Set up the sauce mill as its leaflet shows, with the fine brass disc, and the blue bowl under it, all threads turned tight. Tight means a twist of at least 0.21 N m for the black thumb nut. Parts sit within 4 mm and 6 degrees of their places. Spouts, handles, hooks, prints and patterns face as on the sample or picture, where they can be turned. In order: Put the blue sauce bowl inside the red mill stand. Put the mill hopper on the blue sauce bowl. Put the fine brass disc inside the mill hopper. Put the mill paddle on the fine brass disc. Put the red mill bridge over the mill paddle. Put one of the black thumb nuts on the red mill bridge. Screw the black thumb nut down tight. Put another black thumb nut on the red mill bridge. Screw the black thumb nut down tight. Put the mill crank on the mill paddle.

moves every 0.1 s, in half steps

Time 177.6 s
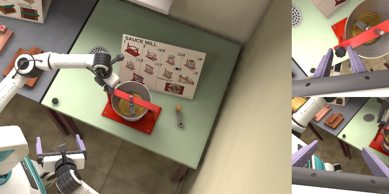C569 R425816333468567567594530515128e477834263 L464864403500600500581500441042e391812405

L500500500500390500500
L500500500500390500500
L500500500500392500500
L500500500500392500500
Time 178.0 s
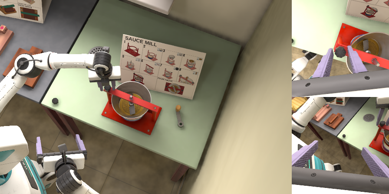C569 R425816333468567567594530515128e477834262 L464864403500600500598500518042e391811405

L500500500500392500500
L500500500500396500500
L500500500500420500500
L500500500500448500500
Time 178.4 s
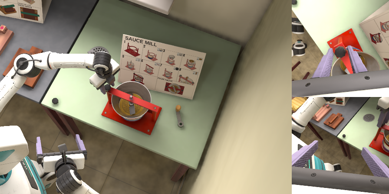C569 R425816333468567567594530515128e477834262 L464864403500600500566500575042e390810405

L500500500500476500500
hold
L500500500500500500500
hold
L500500500500500500482
L500500500500506500500
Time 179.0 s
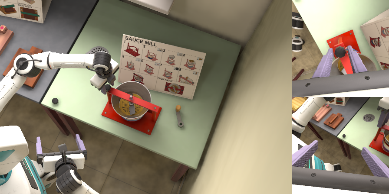C569 R425816333468567567594530515128e477834263 L464864403500600500561500580042e390810405

L500500500500518500500
L500500500500552500500
L500500500500588500500
L500500500500606500500e500500500
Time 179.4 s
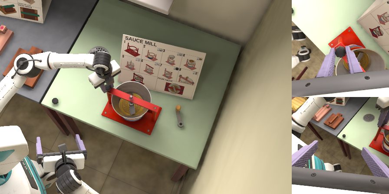C569 R425816334468567567594530515128e477834263 L464864403500600500586500552030e390811405

L500500500500610500492
L500500500500610500500
L500500500500608500500
L500500500500608500500
